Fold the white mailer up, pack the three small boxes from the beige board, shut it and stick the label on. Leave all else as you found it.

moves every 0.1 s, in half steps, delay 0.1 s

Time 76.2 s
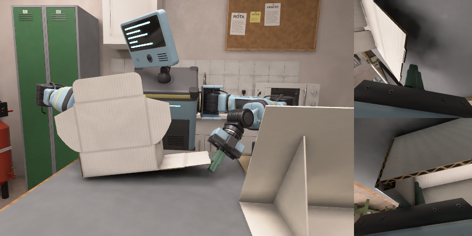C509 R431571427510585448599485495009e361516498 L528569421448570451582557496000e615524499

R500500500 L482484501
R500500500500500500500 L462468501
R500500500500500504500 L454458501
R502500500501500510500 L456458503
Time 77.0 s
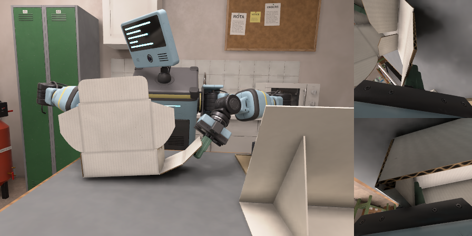C509 R432571427503585448600493494009e364515495 L515557422448570451582558496000e608519491

R500502502501500510500 L456468503501500482508
L456474503498500472515
L454484501498500466500
L452488501498500466527
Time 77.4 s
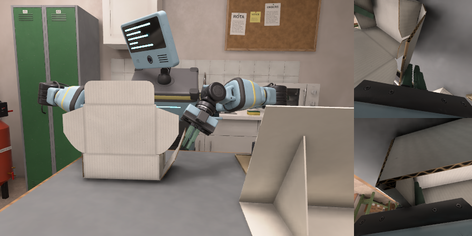C509 R432571427498586448600499494009e366515493 L505550422457576451588547496011e598512483

L450490504498500472500
L448494504499500482518
L450508504500500496500
L454524501500500504500
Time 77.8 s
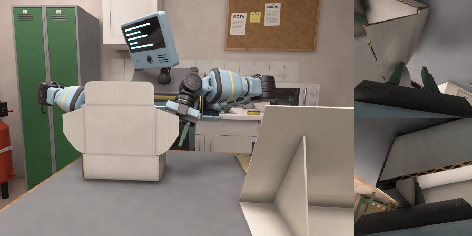C509 R432572427497586449600499494009e366515493 L495548423473582450596528496051e583504475

L462542503500500500500
L472552502499500492496
L484548501499500482500
L496540500500500474496
